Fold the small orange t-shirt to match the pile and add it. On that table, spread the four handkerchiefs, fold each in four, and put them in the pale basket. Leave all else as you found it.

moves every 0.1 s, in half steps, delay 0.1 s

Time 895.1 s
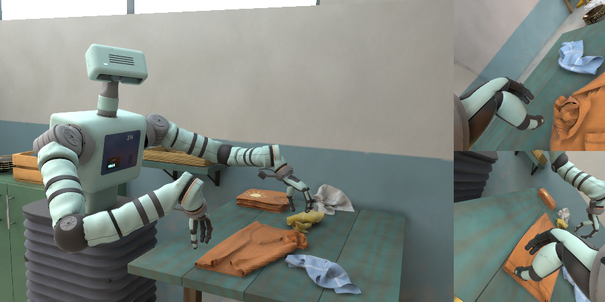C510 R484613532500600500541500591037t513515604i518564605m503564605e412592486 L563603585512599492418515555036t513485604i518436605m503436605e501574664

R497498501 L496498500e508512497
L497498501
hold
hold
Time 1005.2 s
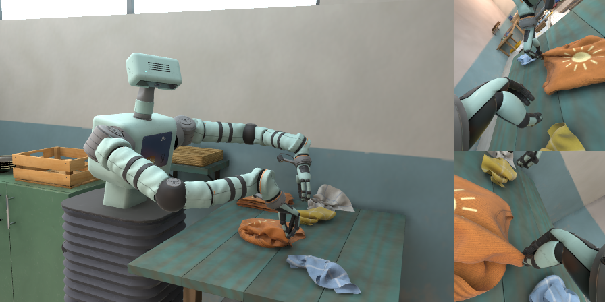C510 R552618567501600495596500528000t511538604i519543606m503537604e464577527 L571604618503600501489500599026t513479604i518440605m503441605e527557699

L484536449499506491500t500502500i500501500m500500501
L484540457500504494500m500499501
L488544465
L490540477t500503501
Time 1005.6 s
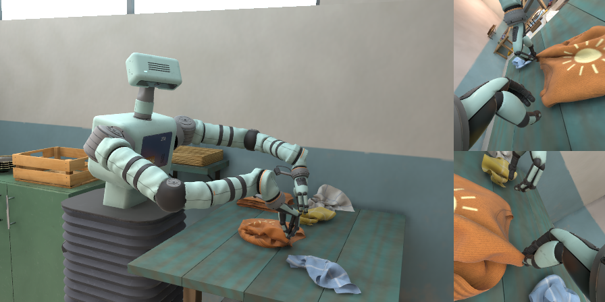C510 R552618566501600495596500528000t511538604i519543606m503537604e464577527 L568614607508600501493499600024t513478604i518442605m503442605e528563691

L492534486
L496528494
L496522499e500512494
Re504496500 L496518500e500508494
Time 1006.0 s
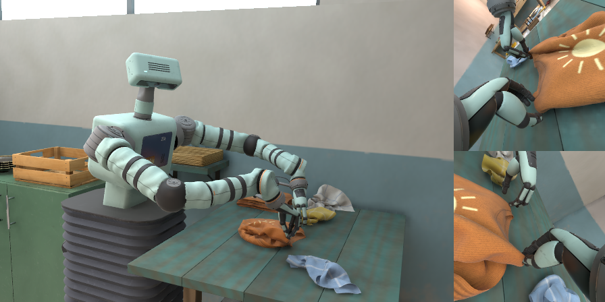C510 R552618566501600495596500528000t511538604i519543606m503537604e464577527 L567622604508600501493499600026t513480604i518441605m503442605e528566689

L497516501
L497512501
L497508501
L498504499
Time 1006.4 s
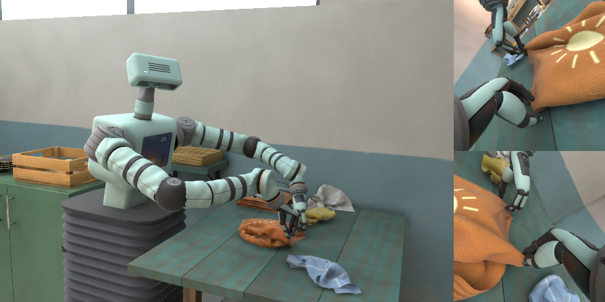C510 R552618566501600495596500528000t511538604i519543606m503537604e464576526 L567626604508600501493499600026t513480604i518441605m503442605e527568689

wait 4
L497496501
hold
L497494501
hold
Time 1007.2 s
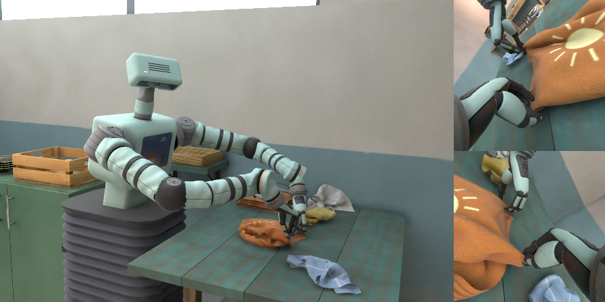C510 R552618566501600495596500528000t511538604i519543606m503537604e464577526 L567626604509600501493499600026t513480604i518441605m503442605e527568689

L497496501
hold
Lt500497500i500503500m500503500
Lt500495500i500505500m500506500
Lt500495500i500505500
